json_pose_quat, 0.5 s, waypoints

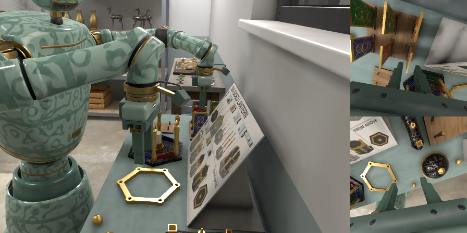R 539 -333 222, 1 0 -100, 3 -100 0, 52. L 600 200 151, -1 0 -100, 20 -98 0, 25. Base. Camera 709 -824 516, -19 91 -38, 98 22 3
{"right": {"position": [0.539, -0.333, 0.222], "rotation": [0.000, 1.000, 0.017, 0.005], "gripper": 0.052}, "left": {"position": [0.600, 0.200, 0.151], "rotation": [0.002, -0.995, -0.098, 0.003], "gripper": 0.025}, "base": [0.000, 0.000, 0.000]}

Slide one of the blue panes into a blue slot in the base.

{"left": {"position": [0.599, 0.199, 0.096], "rotation": [0.000, -0.995, -0.097, -0.001]}}
